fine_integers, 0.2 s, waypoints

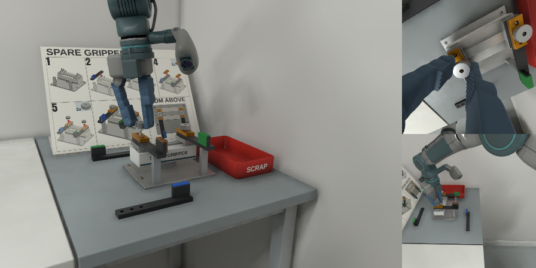R 651 -352 117, -6 -10 -99, -57 -81 12, 23. Base. Camera -23 -195 280, 89 -38 -26, -38 -92 3
65078,-35231,11664,28861,-9090,-391,2343,0,0,0

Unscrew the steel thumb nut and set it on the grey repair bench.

65124,-35146,11884,28850,-9154,-408,10,14,2,2
